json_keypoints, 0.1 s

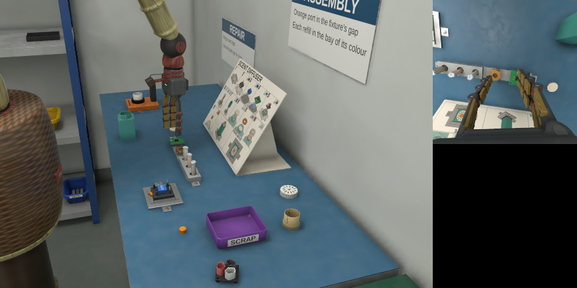R 507 326 100, -3 -2 -100, -37 93 -1, 62. Base. Camera 505 -951 670, 10 89 -45, 99 -11 1
{"arm": {"points": [510.3, 328.6, 220.1, 521.7, 287.8, 100.6, 491.4, 364.1, 99.8]}, "base": [0.0, 0.0, 0.000]}

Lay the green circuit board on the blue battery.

{"arm": {"points": [513.3, 362.8, 206.0, 521.6, 323.0, 85.9, 503.6, 403.1, 86.2]}, "base": [-0.2, 0.0, 0.000]}
